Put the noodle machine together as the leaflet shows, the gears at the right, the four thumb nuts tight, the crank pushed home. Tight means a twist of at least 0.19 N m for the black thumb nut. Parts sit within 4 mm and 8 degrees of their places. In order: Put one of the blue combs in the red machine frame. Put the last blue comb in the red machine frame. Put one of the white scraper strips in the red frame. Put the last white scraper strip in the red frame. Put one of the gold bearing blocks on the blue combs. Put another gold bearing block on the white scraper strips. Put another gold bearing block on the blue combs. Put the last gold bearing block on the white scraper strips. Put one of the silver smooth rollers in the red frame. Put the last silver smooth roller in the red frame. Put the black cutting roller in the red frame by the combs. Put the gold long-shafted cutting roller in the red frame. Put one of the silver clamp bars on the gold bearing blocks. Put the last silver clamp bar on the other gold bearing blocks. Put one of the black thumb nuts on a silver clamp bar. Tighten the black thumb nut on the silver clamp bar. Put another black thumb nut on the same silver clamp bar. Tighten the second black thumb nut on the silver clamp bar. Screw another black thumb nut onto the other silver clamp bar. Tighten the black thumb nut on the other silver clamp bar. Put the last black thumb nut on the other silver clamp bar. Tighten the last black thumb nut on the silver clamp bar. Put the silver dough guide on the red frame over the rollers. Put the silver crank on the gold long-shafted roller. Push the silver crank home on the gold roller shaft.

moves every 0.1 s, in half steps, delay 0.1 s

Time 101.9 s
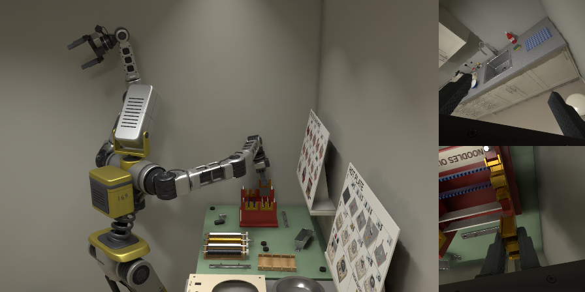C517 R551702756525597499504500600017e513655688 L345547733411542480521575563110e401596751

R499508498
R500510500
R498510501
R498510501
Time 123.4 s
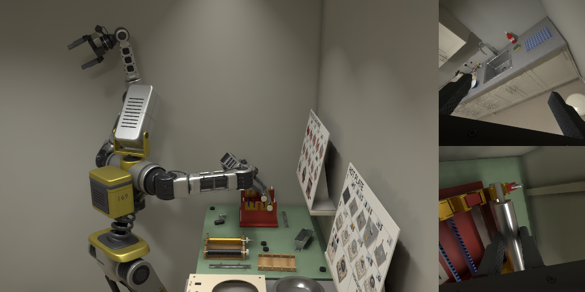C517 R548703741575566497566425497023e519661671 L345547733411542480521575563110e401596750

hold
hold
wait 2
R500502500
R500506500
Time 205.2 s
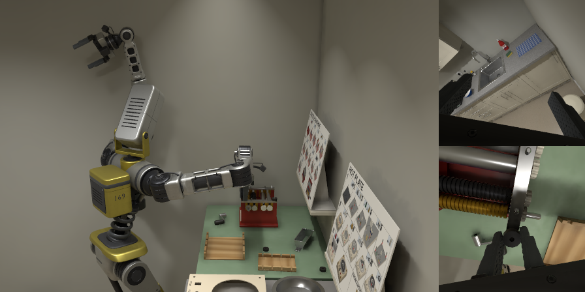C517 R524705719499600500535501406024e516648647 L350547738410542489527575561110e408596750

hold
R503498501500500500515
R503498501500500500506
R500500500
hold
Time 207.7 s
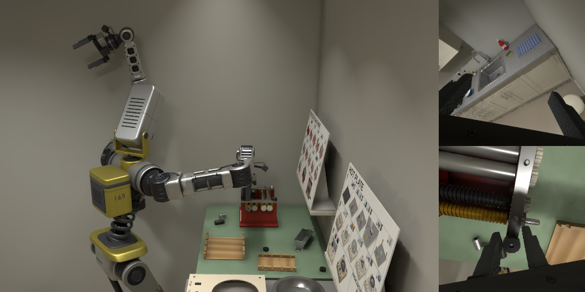C517 R527704719500600500535500406029e517649648 L350547738410542489527575561110e408596750

R458498488
R468498482
R496498481
R526498493
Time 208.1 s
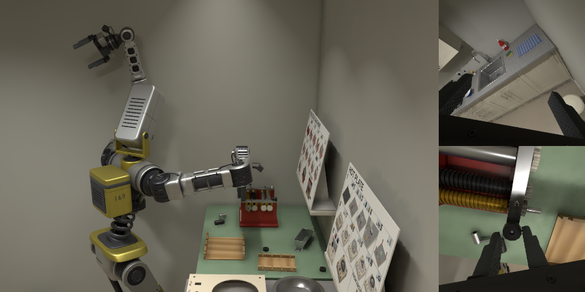C517 R521705718500600500535500406029e516648646 L350547738410542489527575561110e408596750

R544500511
R530500519
R504502519
R474500507
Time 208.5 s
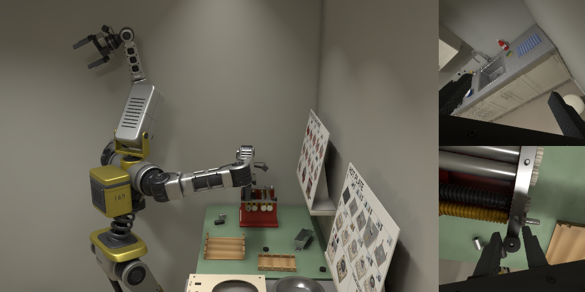C517 R526704719500600500535500406029e516648648 L350547738410542489527575561110e407596750

R458500488
R468500482
R495498480
R526500493
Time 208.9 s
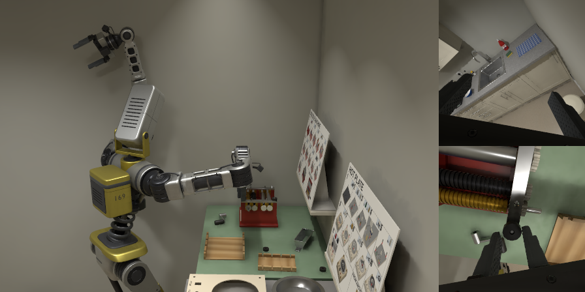C517 R521705718500600500535500406029e516648646 L350547738410542489527575561110e408596750

R542500512
R530500519
R504502519
R474502507
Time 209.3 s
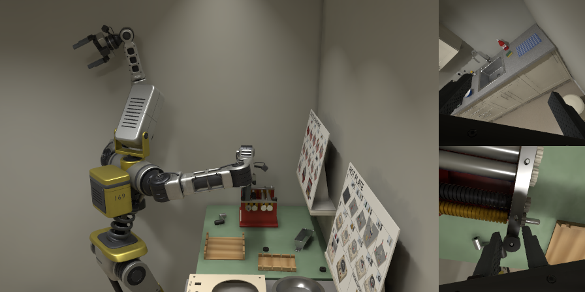C517 R526704719500600500535500406029e516649648 L350547738410542489527575561110e407596750

R459500490
R470498481
R495498480
R526500493e499496494
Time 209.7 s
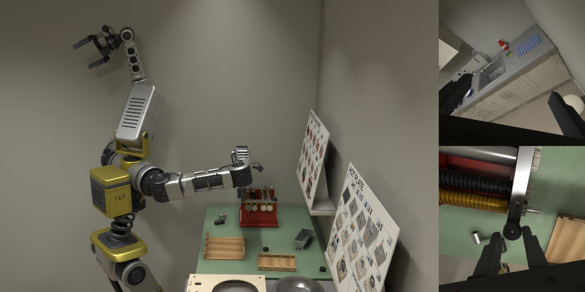C517 R521704718501600500535500406029e516649646 L350547738410542489527575561110e408596750

R542500512
R530500519
R505502520
R474500507
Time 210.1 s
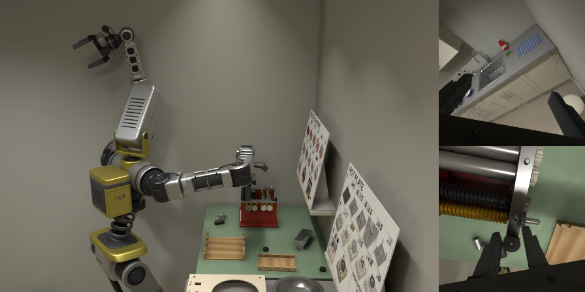C517 R526704719500600500535500406029e516648648 L350547738410542489527575561110e407596750

R458500488
R468498482
R495498480
R526500493
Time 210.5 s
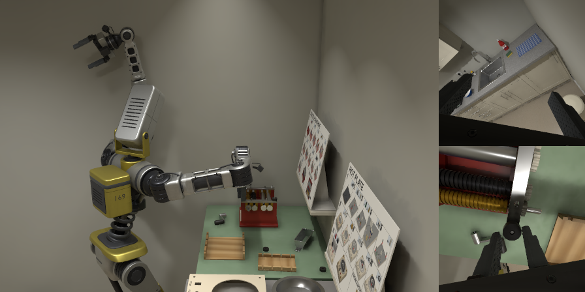C517 R521705718501600500535500406029e516648646 L350547738410542489527575561110e407596750

R542502512
R530502519
R504502519
R474500507
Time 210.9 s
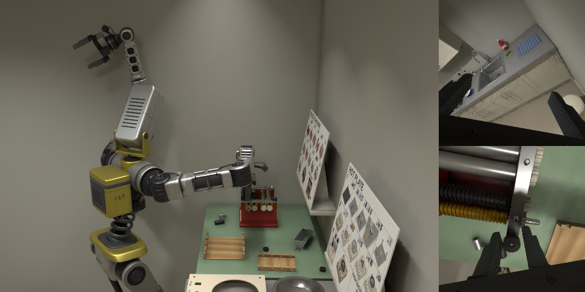C517 R526705719500600500535500406029e516649648 L350547738410542489527575561110e407596750

R458500488
R468498482
R495498480
R526500493
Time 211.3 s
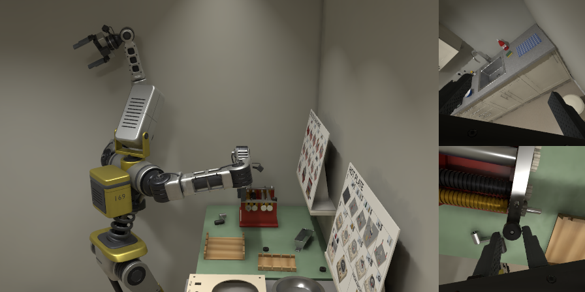C517 R521705718501600500535500406029e516648646 L350547738410542489527575561110e407596750

R542502512
R531502521
R504502519
R473500505e498490501
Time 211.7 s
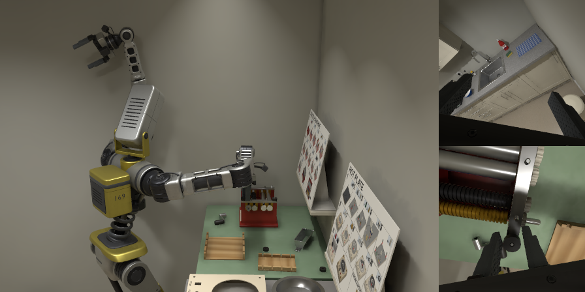C517 R526705720500600500535500406029e517649648 L350547738410542489527575561110e407596750

R458498488
R468498482
R498498480
R528500492
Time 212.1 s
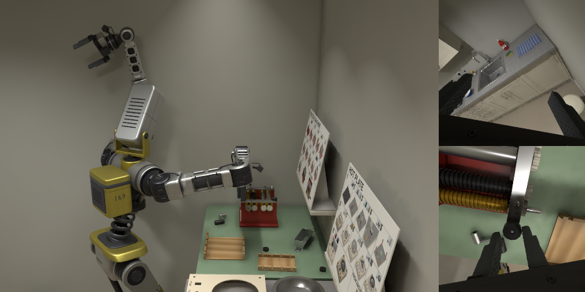C517 R521705718501600500535500406029e516648646 L350547738410542489527575561110e408596750

R541500510
R521502508
R492502502
R486500499500500500500
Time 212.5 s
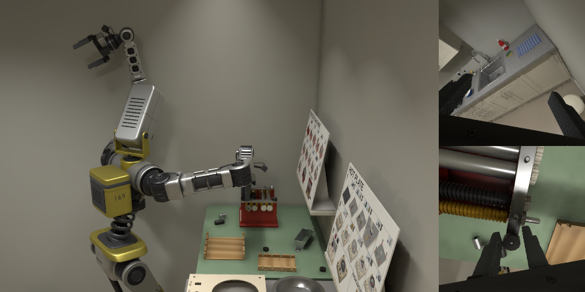C517 R525705719500600500535500406030e516648647 L350547738410542489527575561110e407596750

hold
R498500501
hold
R501500502
R511500510
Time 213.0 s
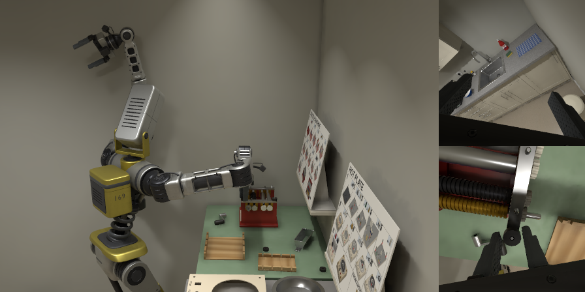C517 R524705719500600500535500406029e516648647 L350547738410542489527575561110e408596750

R512502516
R489502505
R464500491
R471500483
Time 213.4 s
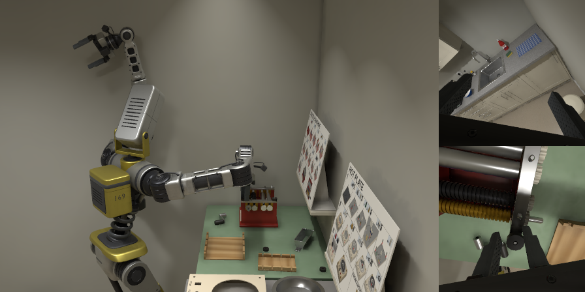C517 R524705720500600499535499406030e516648648 L350547738410542489527575561110e408596750

R495500480
R526500493
R542500512
R530500519
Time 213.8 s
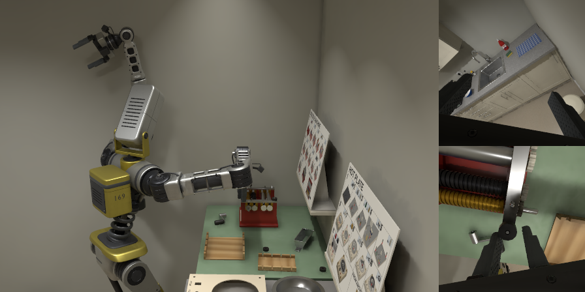C517 R523705717500600501535501406031e516649645 L350547738410542489527575561110e407596750

R504502519
R474500507
R456498489
R468498482
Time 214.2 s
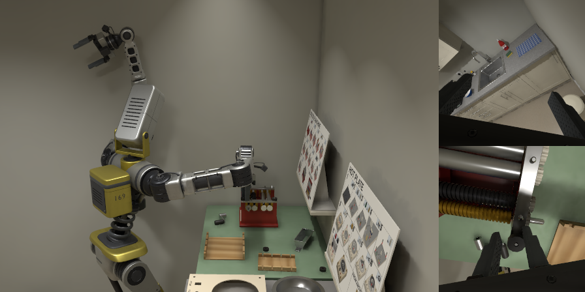C517 R525705720500600500535500406030e517649648 L350547738410542489527575561110e408596750

R498498480
R528500492e499496494
R542502512
R530502519
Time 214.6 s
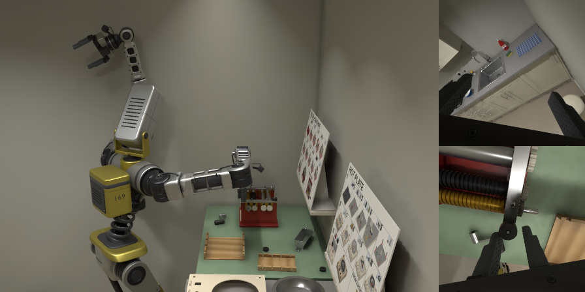C517 R523705718500600501535501406030e516648645 L350547738410542489527575561110e407596750

R504502519
R474500507
R458498488
R468498482
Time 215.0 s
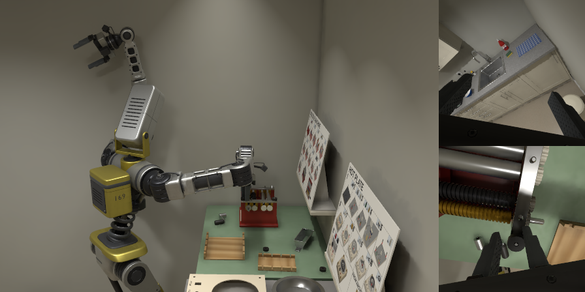C517 R525705720500600500535500406031e516648648 L350547738410542489527575561110e407596750

R498498480
R528500492
R544502511
R532502518
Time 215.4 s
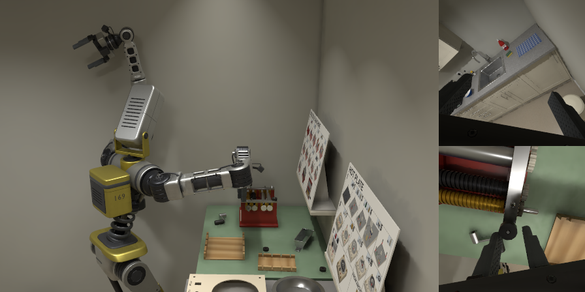C517 R522705718500600501535501406030e516648645 L350547738410542489527575561110e407596750

R504502519
R471500506
R456500489
R470500481
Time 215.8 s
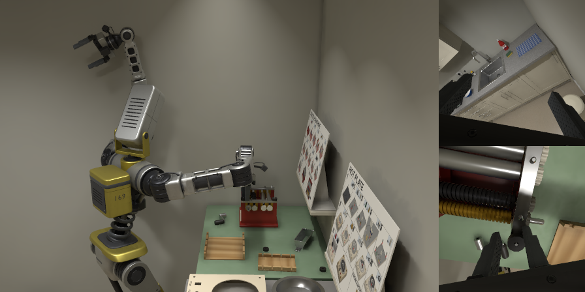C517 R524705720500600500535500406030e516649648 L350547738410542489527575561110e407596750

R496500481
R526500493
R542500512
R533500520
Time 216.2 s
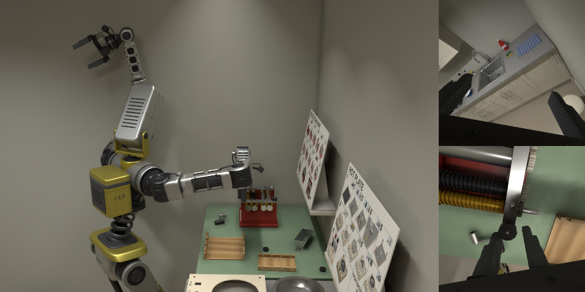C517 R522705717500600501535501406030e516649645 L350547738410542489527575561110e407596750

R505502520
R474500507e499490505
R458498488
R463498481
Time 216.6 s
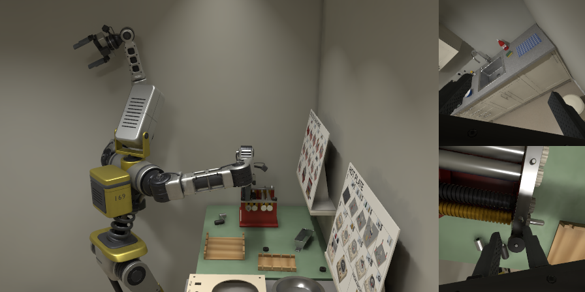C517 R525705720501600500535500406030e516648648 L351547738410542489527575561110e408596750

R490498480
R526500493
R544502511
R536502520
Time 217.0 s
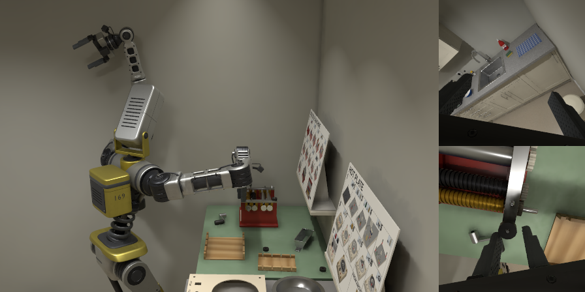C517 R522705717500600500536501407030e516648645 L350547738410542489527575561110e408596750

R507502519
R473500505
R456500489
R464500480
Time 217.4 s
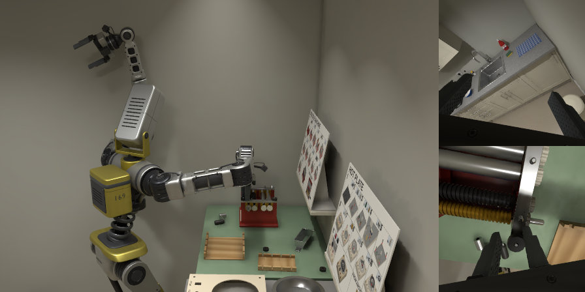C517 R525705720501600500535500406030e516648648 L351547738410542489527575561110e408596750

R492500479
R526500493
R541500510
R524502509
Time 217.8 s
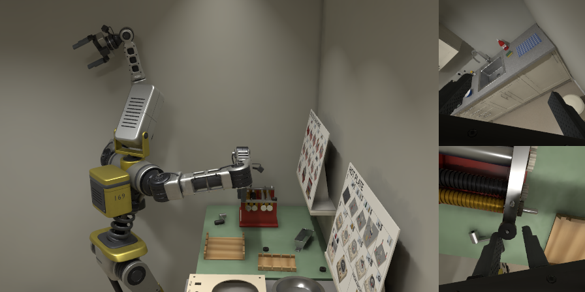C517 R522705717500600501536501407030e516649645 L350547738410542489527575561110e408596750

R495502503
R487500501499500498470
hold
hold
